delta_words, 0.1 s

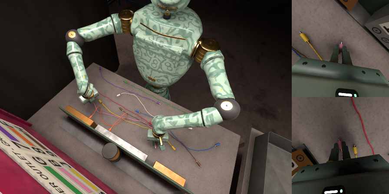R -347 810 455, -18 97 18, 72 0 69, 12. L 89 817 171, -2 97 -24, -100 0 9, 11. Base. Camera 842, 3 85 52, 100 -4 0

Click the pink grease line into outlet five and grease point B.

R right 11 up 26 ccw 6 close 12 L up 19 cw 1 close 11
